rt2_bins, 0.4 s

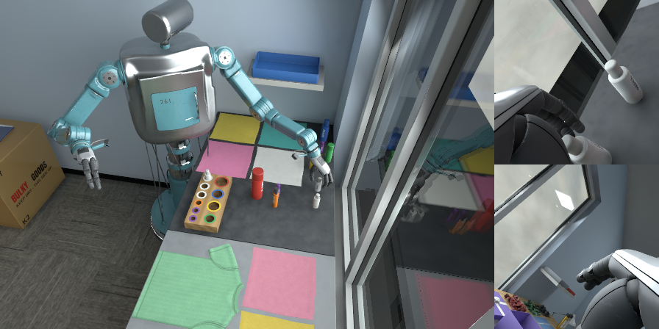R 558 -350 383, 74 7 -67, 66 6 74, 96, tips 15 -12 123, 21 106 124, 4 106 125. L 529 540 55, 0 0 -100, -87 -50 0, 46, tips 15 -16 125, 21 -77 126, 4 -77 125. Base. Camera 1444 -196 1193, -68 28 -68, 36 93 2

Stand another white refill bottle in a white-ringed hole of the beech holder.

0 128 128 128 128 128 128 0 128 128 128 128 128 128 128 128 128 128 128 127 128 128 128 164 128 123 128 128 134 128 128 132 128 128 128 128
